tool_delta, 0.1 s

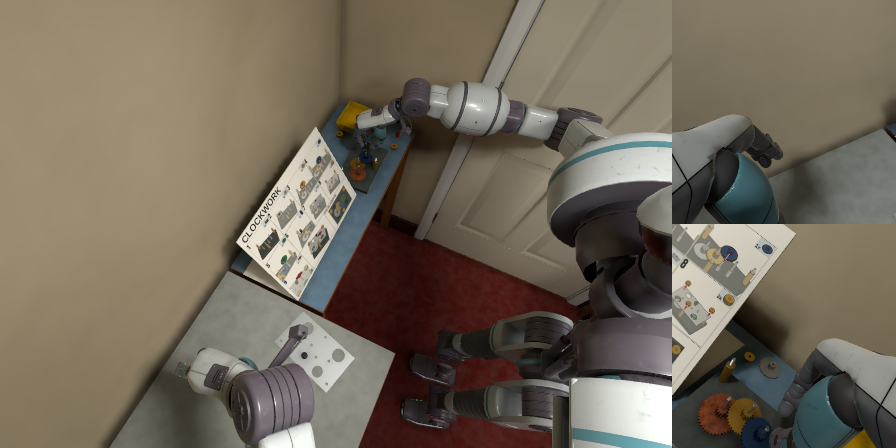R 124 990 853, -2 100 1, -95 -2 30, 6, tips 21 40 153, 24 77 155, 9 54 92. L -176 748 84, 0 100 0, 96 0 -28, 119, tips 21 14 152, 30 -130 154, 6 -130 154. Base. Camera 1897, 2 88 48, 100 -2 0

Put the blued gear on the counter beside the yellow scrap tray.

R504501508500501499499t500500500i499500500m500500500 L500500500t500500500i500500500m500500500 B500500500
